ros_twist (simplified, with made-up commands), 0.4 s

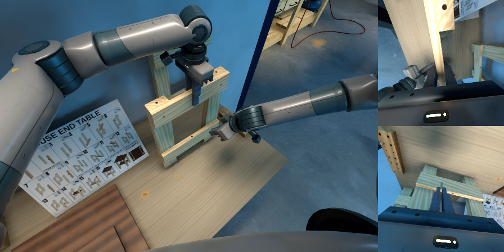R 557 -193 219, 43 31 -85, -60 80 0, 6. L 580 -102 415, 0 0 -100, 89 46 0, 19. Base. Head -9 54. Camera 128 -15 899, 57 -9 -82, -16 -99 0

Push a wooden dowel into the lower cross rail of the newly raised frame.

right_twist: {linear: {x: 0.047, y: 0.148, z: -0.003}, angular: {x: 0.00, y: 0.00, z: 0.38}}
right_gripper: {position: 0.000}
left_twist: {linear: {x: 0.000, y: 0.000, z: 0.000}, angular: {x: 0.00, y: 0.00, z: 0.00}}
left_gripper: {position: 0.000}
cmd_vel: {linear: {x: 0.000, y: 0.000}, angular: {z: 0.000}}
head: {pan: 0.00, tilt: 0.00}
